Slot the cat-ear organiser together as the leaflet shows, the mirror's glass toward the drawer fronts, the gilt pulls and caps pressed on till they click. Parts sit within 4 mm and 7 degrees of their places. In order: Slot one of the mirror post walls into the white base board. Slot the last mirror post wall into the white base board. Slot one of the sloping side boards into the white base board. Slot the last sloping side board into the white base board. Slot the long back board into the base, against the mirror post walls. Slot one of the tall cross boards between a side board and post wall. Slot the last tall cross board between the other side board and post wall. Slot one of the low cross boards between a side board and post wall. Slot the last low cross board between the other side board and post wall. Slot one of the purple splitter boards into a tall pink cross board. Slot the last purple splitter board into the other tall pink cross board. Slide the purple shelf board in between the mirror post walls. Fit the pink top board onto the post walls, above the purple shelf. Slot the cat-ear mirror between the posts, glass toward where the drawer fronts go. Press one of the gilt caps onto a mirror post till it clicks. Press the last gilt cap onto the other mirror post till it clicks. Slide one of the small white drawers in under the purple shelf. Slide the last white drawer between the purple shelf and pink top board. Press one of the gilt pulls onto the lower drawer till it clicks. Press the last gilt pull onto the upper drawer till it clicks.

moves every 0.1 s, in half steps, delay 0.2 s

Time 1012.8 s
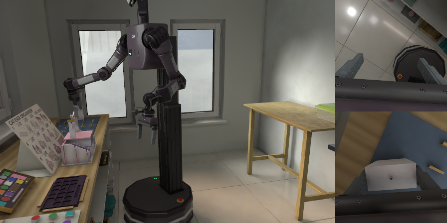C513 R312600747520597516566499424089e381527713 L468606549487599489435500576110e514540627

R504452500
R504452498
R502468498
hold
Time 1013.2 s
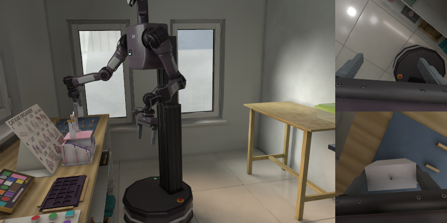C513 R312593747519597516566500424089e382528715 L468606549487599489435500576110e514540627

hold
R502498500
hold
hold
